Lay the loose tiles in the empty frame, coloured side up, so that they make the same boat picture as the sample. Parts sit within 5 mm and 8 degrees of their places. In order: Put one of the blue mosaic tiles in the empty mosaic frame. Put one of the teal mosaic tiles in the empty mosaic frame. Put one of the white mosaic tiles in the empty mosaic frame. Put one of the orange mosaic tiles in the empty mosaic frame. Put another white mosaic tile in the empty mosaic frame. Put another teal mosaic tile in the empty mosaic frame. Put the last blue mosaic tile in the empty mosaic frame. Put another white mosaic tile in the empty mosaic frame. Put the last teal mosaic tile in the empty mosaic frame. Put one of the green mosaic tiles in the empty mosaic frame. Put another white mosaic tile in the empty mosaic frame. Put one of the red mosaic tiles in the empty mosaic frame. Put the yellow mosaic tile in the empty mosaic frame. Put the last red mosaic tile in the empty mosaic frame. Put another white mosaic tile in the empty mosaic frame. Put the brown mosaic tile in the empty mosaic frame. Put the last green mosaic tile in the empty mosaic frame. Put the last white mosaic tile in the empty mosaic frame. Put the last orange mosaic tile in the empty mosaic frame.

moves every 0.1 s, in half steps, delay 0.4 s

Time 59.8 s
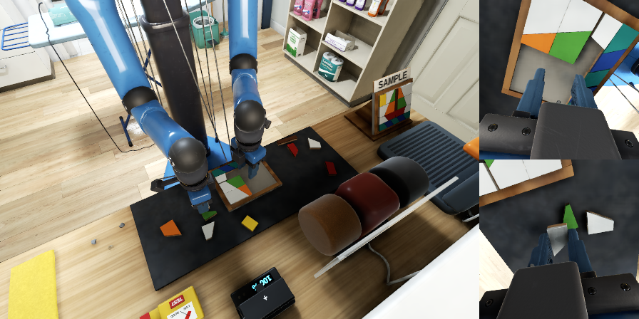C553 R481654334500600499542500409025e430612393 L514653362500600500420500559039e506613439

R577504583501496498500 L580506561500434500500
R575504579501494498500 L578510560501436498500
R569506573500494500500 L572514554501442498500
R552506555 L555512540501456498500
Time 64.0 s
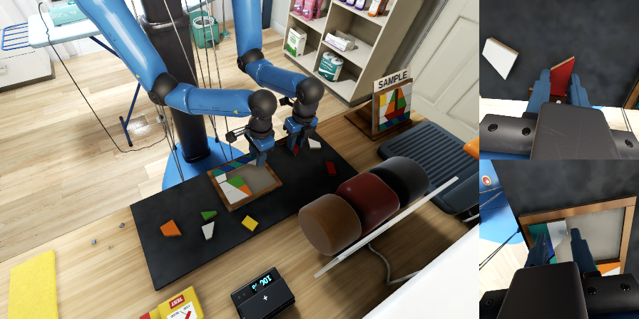C553 R516655369500600500551500414045e444609401 L548657387500600500411500454025e510617455

R488502400500478500500 L420502458499408502500
R488506400500478500500 L420504458499406502500
R487508401498478499500 L422504459500408500500
R489512407498478499500 L424506458500414500500
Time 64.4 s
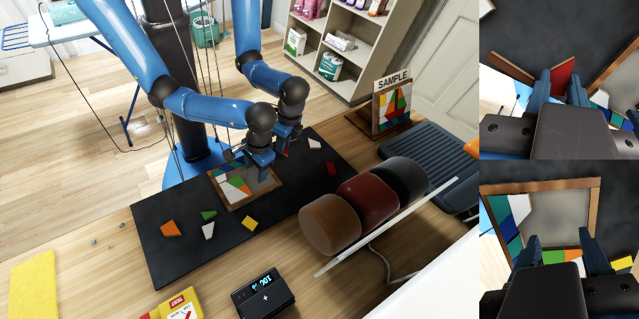C553 R513654347500600500564500424053e447605391 L531654378500600500460500408025e508616452

R491512425498484499500 L439506465499430502500
R494510451498490499500 L459506478499452502500
R496506476497494501500 L479502491497474501500
R500500493 L494500498
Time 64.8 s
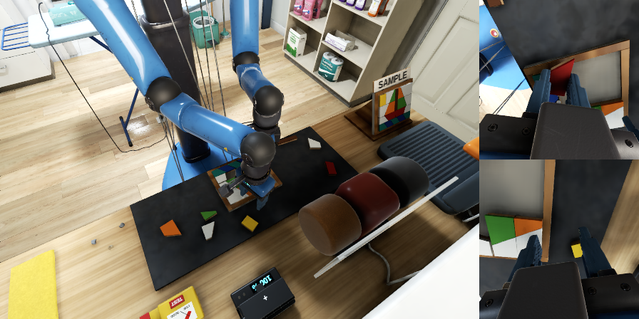C553 R510656325500600501577500436053e451598378 L513655369501600500528500404025e505615446

L499500502500498500500
R502498501500500500500
hold
hold
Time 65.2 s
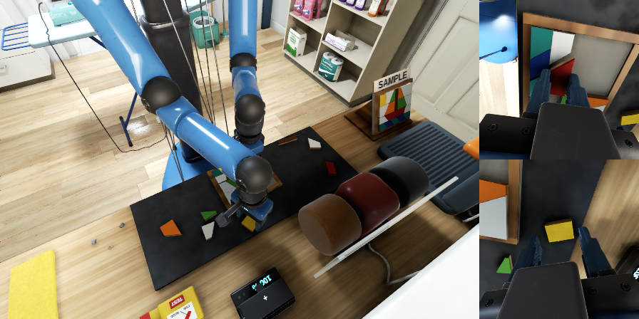C553 R509658318500600500580500440053e452594374 L508656366500600499549499413025e504614444

R499506502 L500502500
R499512502 L500506500
R499516502 L500510500
R500520500 L500512500
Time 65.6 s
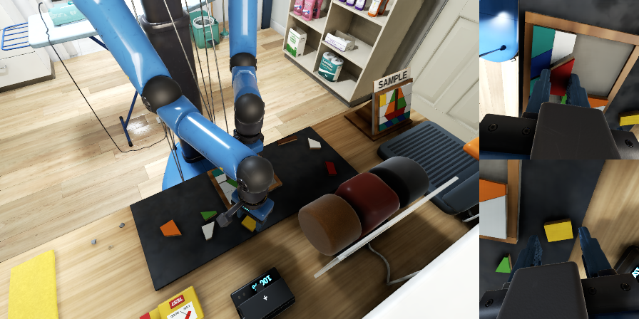C553 R509657318500600500580500440053e453594374 L507656366500600500550500413025e504614444

R500520500 L502512501
R500514500 L501510503
R500508500 L500506504
R500504500 L500502504
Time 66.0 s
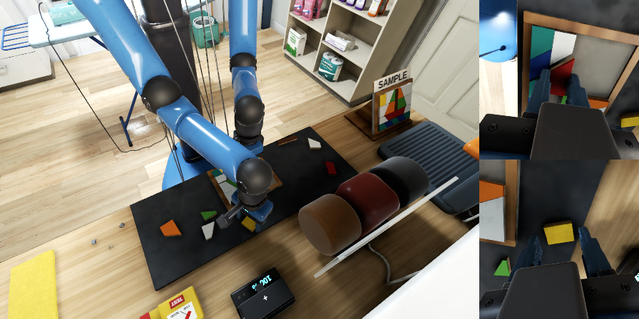C553 R509661318500600500580500440053e453594374 L508658366500600500550500413025e504614444

L501500503
hold
hold
R499500502500500500481 L500500500500500500514
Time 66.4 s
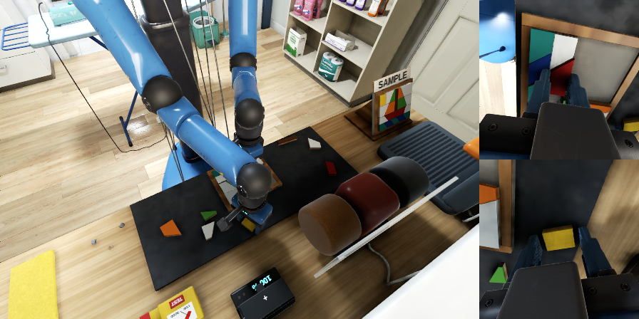C553 R509663318500600500580500440053e453594374 L508660366500600500550500413025e504615445

L499500502500500500506
hold
hold
hold
hold
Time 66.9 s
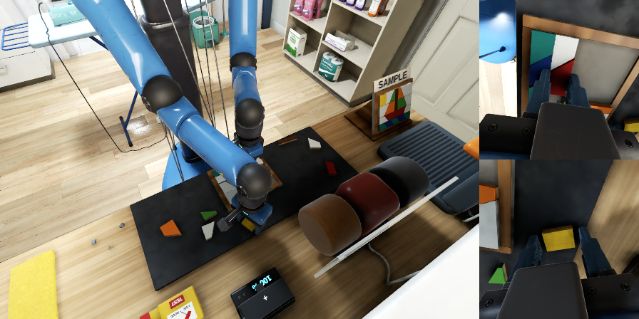C553 R509664318500600500580500440053e453594374 L508660366500600500550500413025e504615445

R500498500500500500494
hold
hold
R500484500 L500486500
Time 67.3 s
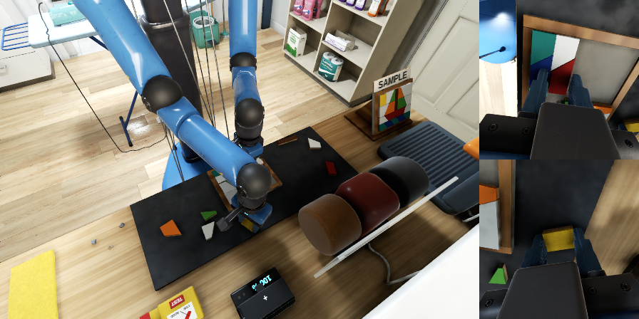C553 R509664318500600500580500440039e453594374 L508660367500600500550500413031e504615445

R501468503 L503474499500504500508
R506462513500504500500 L519472500500516500500
R512464526500508500500 L538476501500532500500
R520472544500514500500 L568486501502556501500
R526482560502518501500 L594496501500578500500
R530492567502522501500 L608500503500588500500
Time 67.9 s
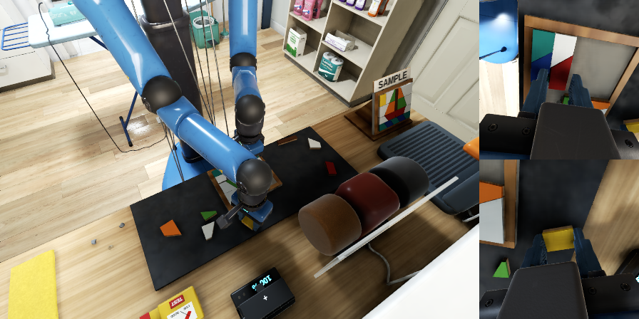C553 R510658319500600500579500439039e452595375 L509655366500600500545499411031e504615445

R531498570500522500500 L609500504500592500500
R529502569500522500500 L609498504500592500500
R529504569500522500500 L609498501499592497500
R529506566500520500500 L609502501499592497500
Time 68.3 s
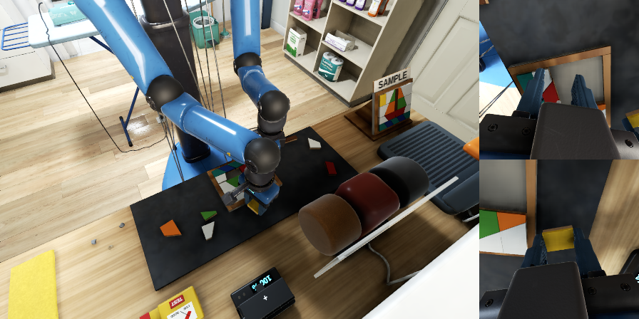C553 R515654331500600500570500429039e453598381 L528654367500600500492500400039e509614442

R528508563501520498500 L610506502501592498500
R523510553503516499500 L610510502500592500500
R517508537502512501500 L605512503500588500500
R509504520 L584512502499572497500
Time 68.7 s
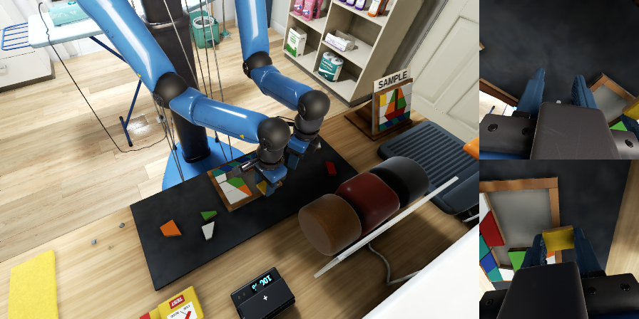C553 R522655346500600499557500418039e454601389 L553654367500600500429500429039e518611438

L558510499499550497500
L530504498498528499500
L509500501
L500498500501502498500
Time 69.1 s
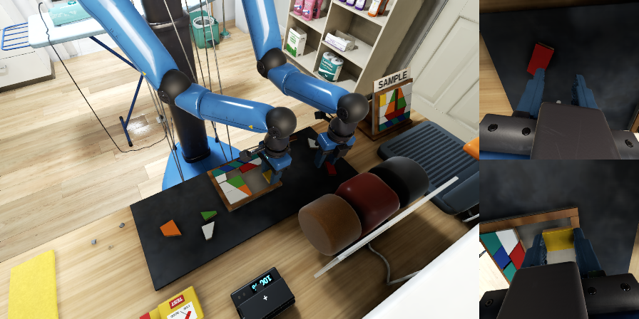C553 R526656355500600500549500413039e455601392 L575657368499600500401499485039e529606432

hold
hold
R500502500 L500504500
R500506500 L500510500
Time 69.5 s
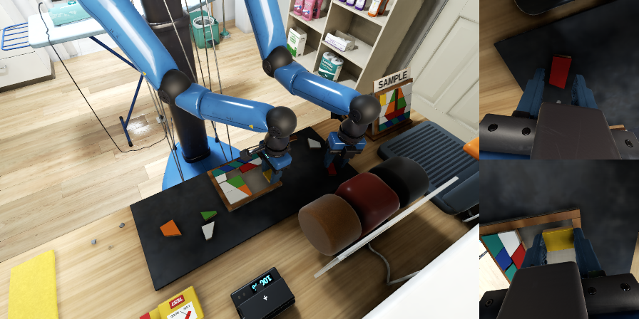C553 R526656355500600500550500413039e455601392 L579657367500600500400500498039e531604431

R500510500 L497516501
R500514500 L497518501
R499516502 L500518500
R500514500 L500514500
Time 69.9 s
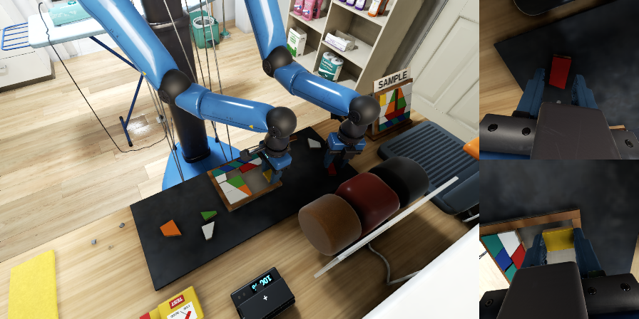C553 R526658355500600500550500413039e455601392 L579659367500600500400500498039e531604431

R503508499 L500508500
R503502499 L500504500
R502500501
hold
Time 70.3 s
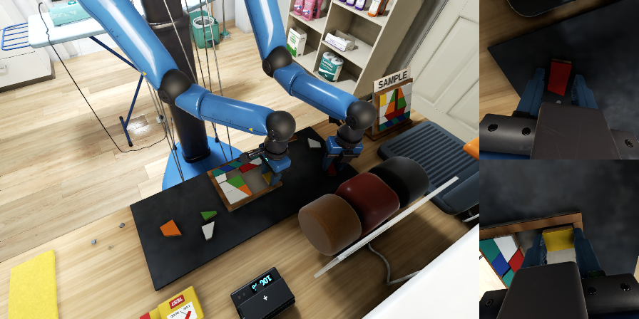C553 R526661355500600500550500413039e455601392 L579662367500600501400500498039e531604431

R500500500
R500500500498500499515 L500498500500500500481
R500500500498500499507
hold
hold
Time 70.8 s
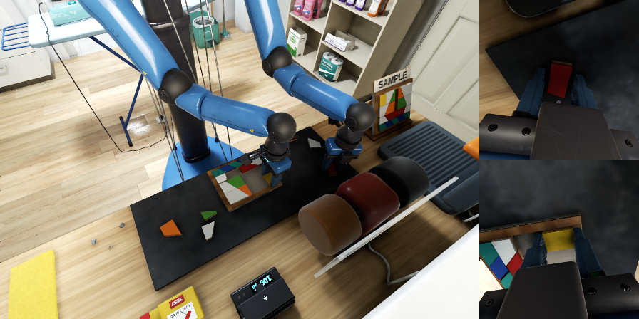C553 R526661355500600500550500413039e456601392 L579663367500600501400500498039e531604431

hold
hold
hold
L500500500500500500494
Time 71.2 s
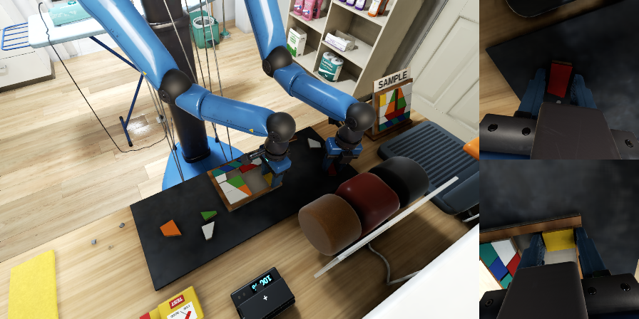C553 R526661355500600500550500413046e456601392 L579663367500600501400500498026e531604431

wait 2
R500486500 L500486500
R498474499 L497470501498496499500
R488470490500502500500 L478464500500484500500
R473474475 L453466496500468500500
R455480459502502501500 L420474491500444500500
R439486444502504501500 L391482489500424500500
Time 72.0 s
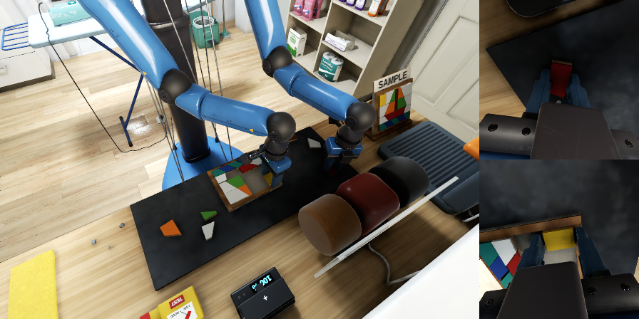C553 R526658355500600500550500413046e455601392 L579660367500600500400500497025e531605432

R433494438500504500500 L379492489502414501500
R431498437500504500500 L379498489501412503500
R433500438500504500500 L379500489499412502500
R433500438499504502500 L379500489500412500500
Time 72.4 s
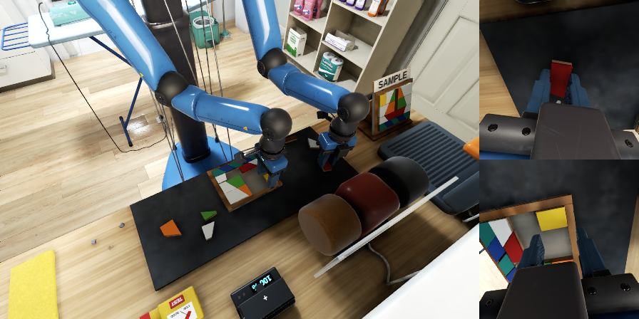C553 R517654346500600500548500412046e451603390 L562654366501600500409501458025e523608434

R433502438499504502500 L379502489500412500500
R433506438500504500500 L376504489499412502500
R433508438500504500500 L377504487499412502500
R433512438499504502500 L379506489499412502500
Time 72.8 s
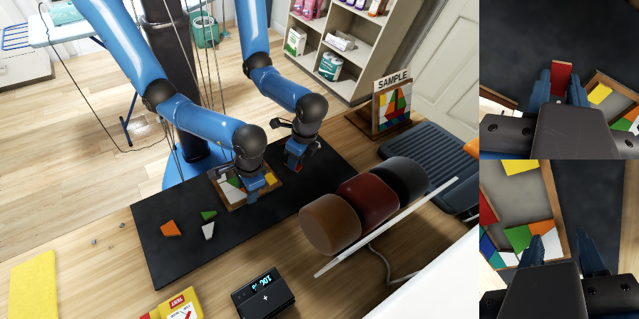C553 R502654332500600500545500411046e443605385 L535653363501600500456501410025e512612438

R440512445 L392508490499422502500
R457510460500502500500 L423506493502444501500
R475508477 L456502495502466501500
L482502498499484502500
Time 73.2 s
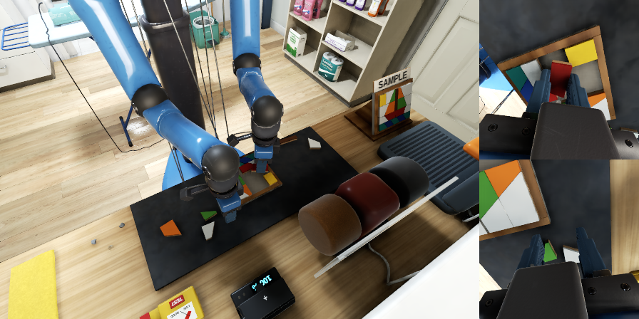C553 R489655320500600501543500410046e438605380 L512654361501600500514500401025e504613439

L496500500
R502498501
hold
R498502499 L500502500
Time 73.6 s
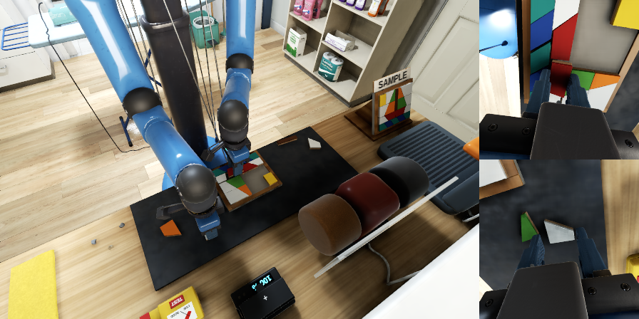C553 R480658312500600501541501409046e435605378 L497655360500600501549500413025e501612438

R500508500 L500506500
R500516500 L500510500
R500520500 L500512500
R499520502 L500512500
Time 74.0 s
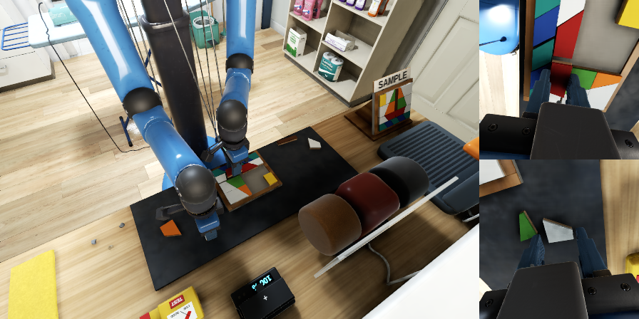C553 R480658312500600500542501409046e435605378 L497656360500600500550500413025e501612438

R499516502498500499500 L499512502
R500510500 L499510502
R500506500 L498504503
hold
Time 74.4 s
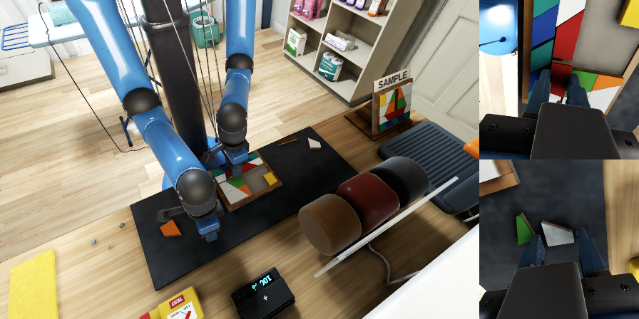C553 R480662312500600501541501409046e435605378 L497658360500600500550500413025e501613438

hold
R502500501500500500488 L500500500500502500514
L500500500500502500507
hold
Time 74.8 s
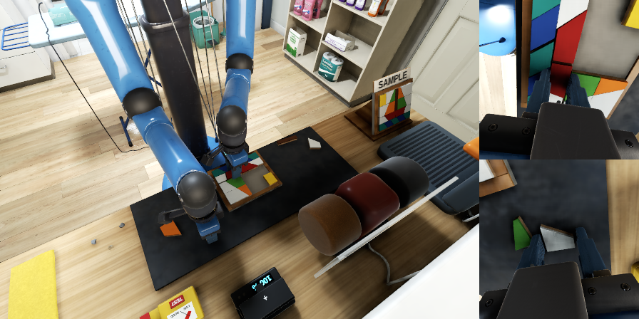C553 R480664312500600500542500409046e435605378 L496660360500600500550500413025e501613439

hold
hold
hold
hold
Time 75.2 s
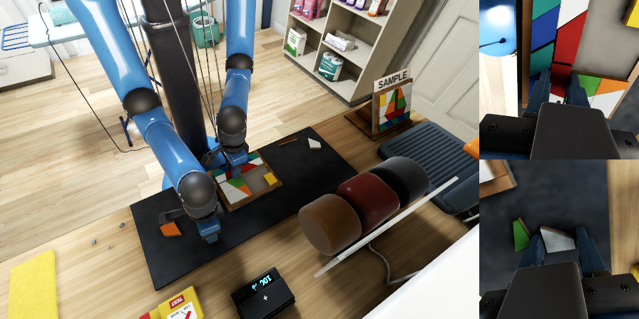C553 R480664312500600500542500409046e435605378 L496660360500600500549500413034e501613439

R500498500500500500494
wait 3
R499484502 L499488502
R499468502500502500500 L501476503500500500495
R506462506500514500500 L511472509
R515464514500532500500 L523474520
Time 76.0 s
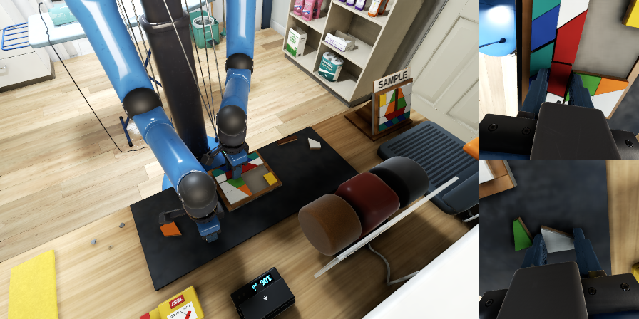C553 R480663312500600500542500409039e435605378 L496660360500600500549500413032e501613439

R524472525502554501500 L540486533500502500500
R532482535502574501500 L554496545500504500500
R539490539500586500500 L562500552500504500500
R539498542500592500500 L567500555501506498500
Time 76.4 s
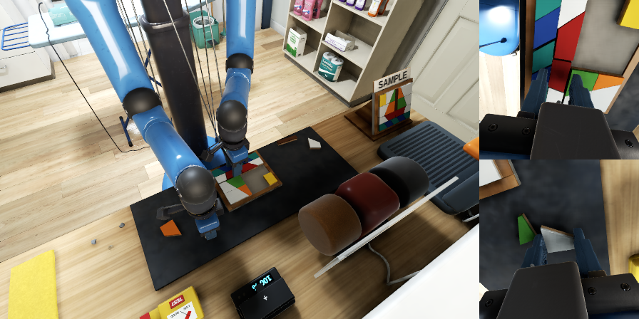C553 R482656314500600500530499405039e436605379 L499654362500600500549500413027e501613440

R541500540500592500500 L567500555501506498500
R541498540500592500500 L565500554500504500500
R541498540500594500500 L567500555500504500500
R541500540500592500500 L567500555501504498500
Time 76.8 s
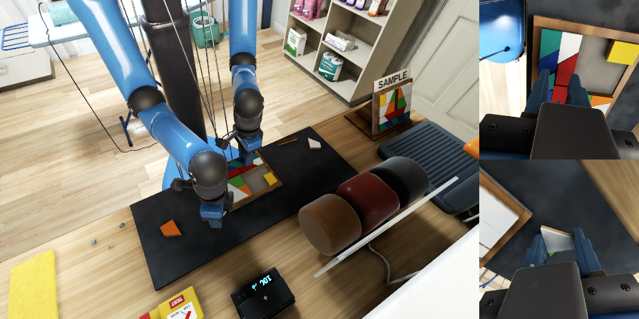C553 R490654322500600500468500405039e438606382 L512654373500600500546500411027e504616450

R539500542501592498500 L565502554501504498500
R539498542501594498500 L565508554501504498500
R541500540500594500500 L563510553501504498500
R541500540500592500500 L558514550503504499500
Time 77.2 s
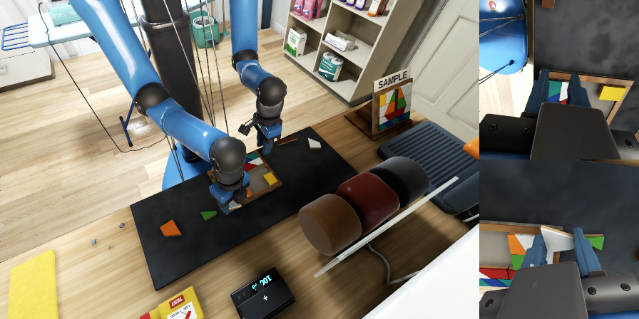C553 R499654331499600500414499449039e442606386 L527654385500600499543500410027e506618459

R539502542500592500500 L544512535500504500500
R539504542500592500500 L528510523
R539506539501590498500 L515506510501502498500
R535508534501582498500
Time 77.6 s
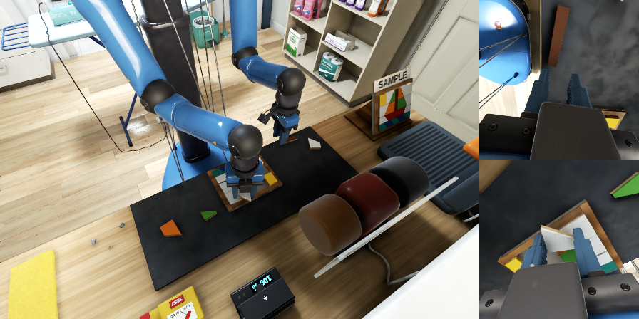C553 R507654339500600500400500510039e446605389 L540655396500600500540500408027e505618465

R526508526500562500500
R517506518500542500500
R508502510500522500500
L499498502
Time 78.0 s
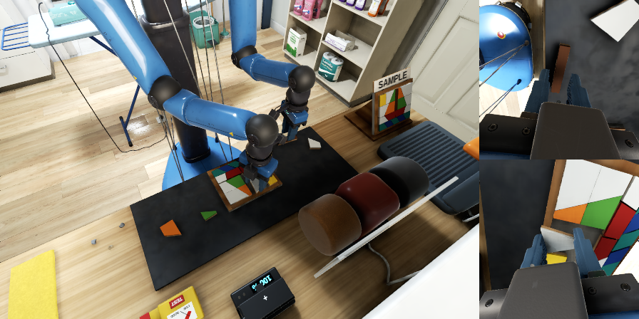C553 R517655349500600501435500576039e450604391 L546658400500600500538500408027e505618466

hold
R500500500
L500500500
R500504500 L500506500
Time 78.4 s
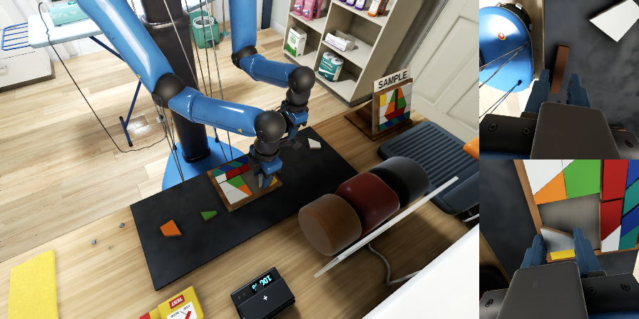C553 R519656351500600500451500587039e451604392 L545657400500600500538500408027e505618466

R500508500 L500512500
R499514502 L500516500
R499516502 L500518500
R500516500 L500516500
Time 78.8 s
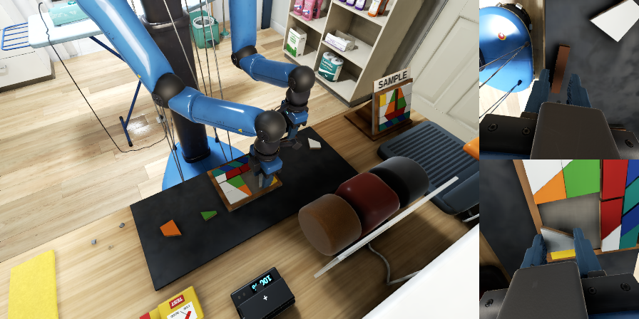C553 R519657351500600500451500587039e451604392 L545658400500600500538500408027e505618466

R501512498 L500514500
R503506499 L500508500
R503502499
hold
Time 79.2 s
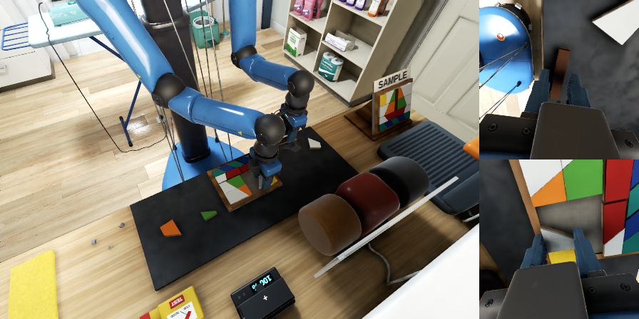C553 R519660351500600500451500587039e451604392 L545662400500600500538500408027e505618467

L500500500
R500500500498500499514 L500500500500500500482
R500500500498500499507
hold
hold
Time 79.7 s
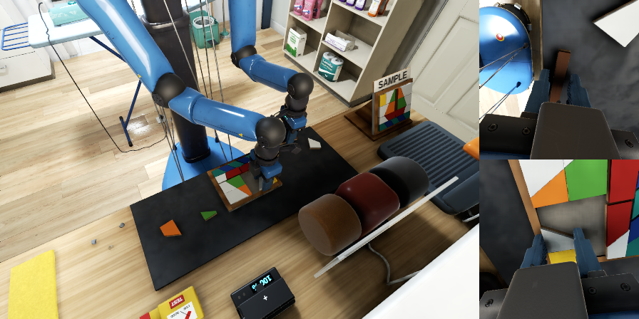C553 R520661351500600500451500587039e451604392 L545663400500600500538500408027e504618467

hold
hold
hold
hold
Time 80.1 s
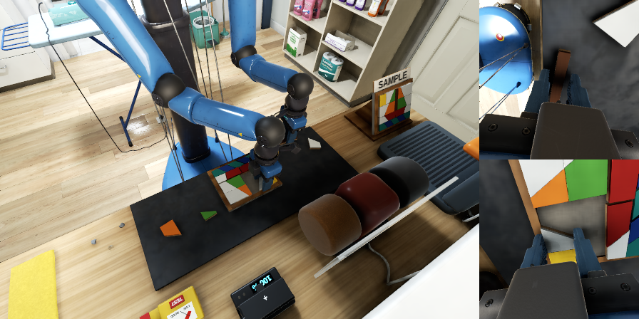C553 R520661351500600500451500587046e451604392 L546663400500600500538500408017e504618467

L500500500500500500496
L500500500500500500504
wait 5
R500486500 L499484502
R498474499500496500507 L497470498500502500500
R488472492500484500500 L488464485500512500500
R473474483500468500500 L476466468500526500500
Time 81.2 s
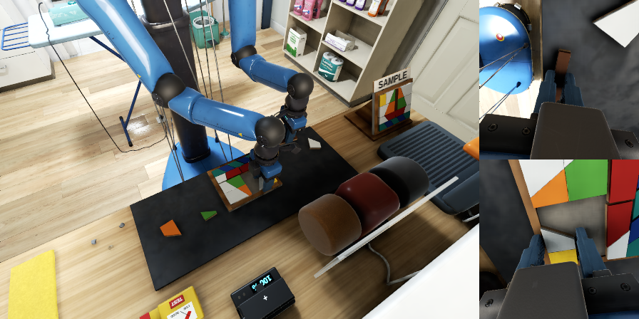C553 R520661351500600500451500587046e451604392 L546663400500600500538500408013e504618467

R451480469502444501500 L457474441500548500500
R434486458502422501500 L439484420500568500500
R424494451500412500500 L431492408499576502500
R422500447500406500500 L427496403499580502500
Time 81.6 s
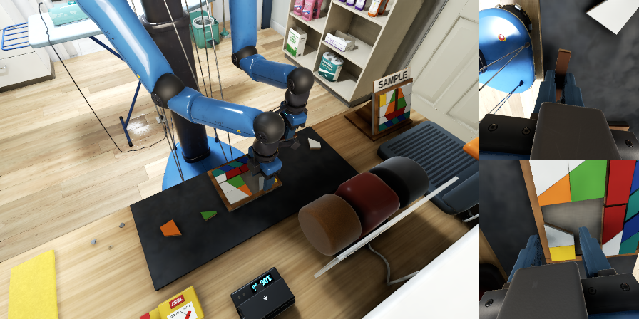C553 R517655349500600500440501580053e449605392 L543656396500600500529500404013e506618464

R421504449500402500500 L427500403499584502500
R423508450500402500500 L427504403499584502500
R424512451499408502500 L429504407499578502500
R429512454499416502500 L434506414499572502500
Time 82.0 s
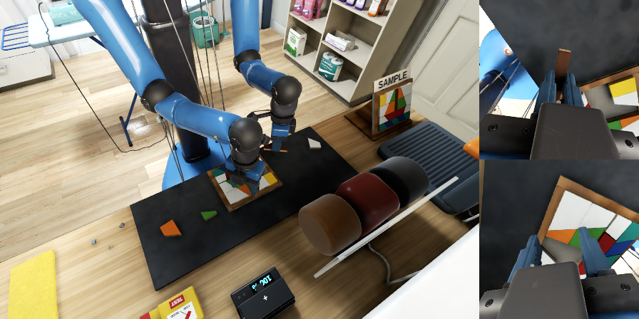C553 R499654337501600500402501518053e441608390 L526654374500600500465500406013e508616451

R446512465499434502500 L450506434499556502500
R466510478500456500500 L468504458497536501500
R484504492500478500500 L486502481497518501500
R496500500 L498500496500506500500
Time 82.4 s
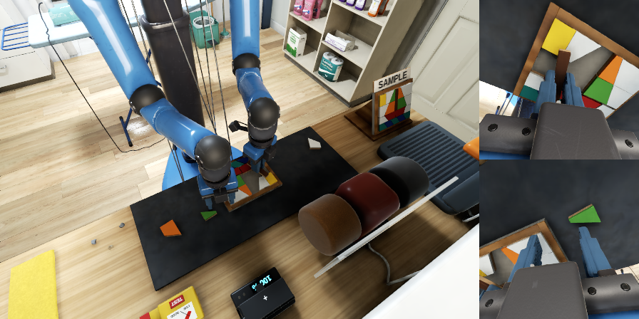C553 R484656328500600500409500459053e433610388 L512655357500600501423500436013e505611435

R500500500499500502500
R500500500
hold
R500504500 L498504499
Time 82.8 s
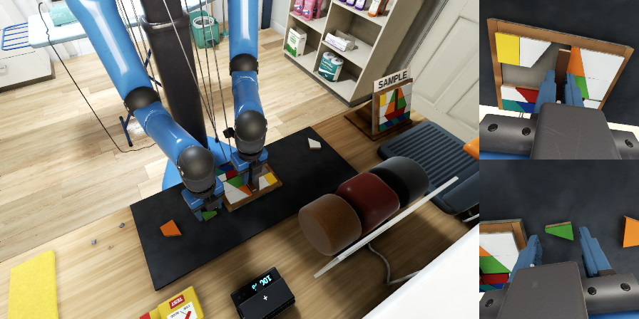C553 R479657325500600500420501440053e431610388 L508656351500600500413500451013e504609430

R500512500 L500508500
R502516501 L500510500
R501518503 L500512500
R499516502 L500512500
